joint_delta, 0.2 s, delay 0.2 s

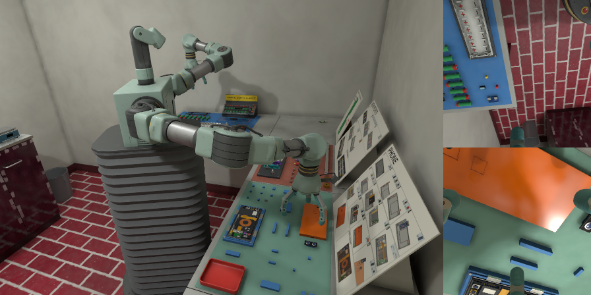R joints 91 47 -106 79 -113 89 -55, 558 -342 858, -1 0 -100, -48 -88 0, 119, tips 0 -67 147, 58 34 147, -58 34 147. L joints 109 24 63 108 22 128 86, 164 588 1122, 0 0 -100, 0 -100 0, 142, tips 0 82 147, 71 -41 147, -71 -41 147. Torso joints 349. Base. Camera 281 -1075 1450, 2 91 -42, 100 -4 -6

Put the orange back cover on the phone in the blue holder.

R468412527305518515630501t500500500i500500500m500500500 B500500500
